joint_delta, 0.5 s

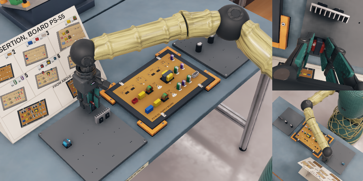R joints 108 1 79 73 -69 -85 -116, 767 246 40, 0 0 -100, -9 100 0, 26. Torso joints 440. Camera -68 724 1102, 53 -44 -72, -63 -77 0

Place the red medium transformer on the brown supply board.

R502501508498499491500474
